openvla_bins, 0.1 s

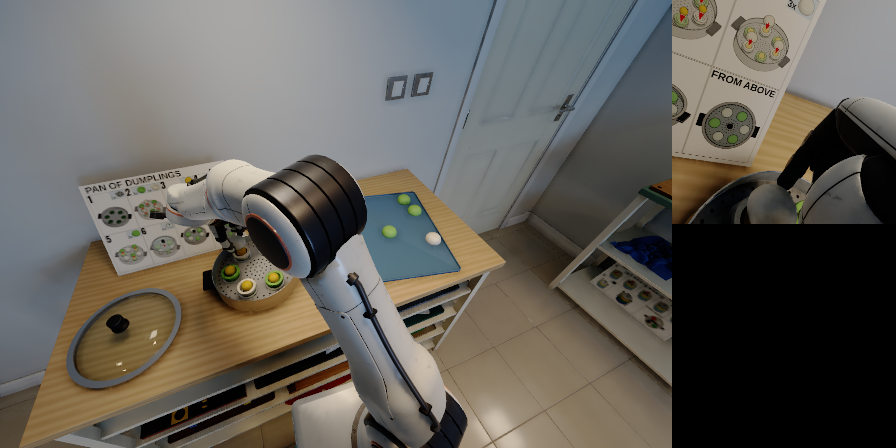R -319 48 849, 0 72 70, 10 -70 71, 28, tips 21 31 176, 21 99 178, 9 62 97, -14 58 86, -31 56 78. Base. Camera 748, 0 -72 -70

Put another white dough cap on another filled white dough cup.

128 130 131 128 128 128 25 128 128 128 128 128 128 128 128 128 128 128 128 128 128 128 128 128 128
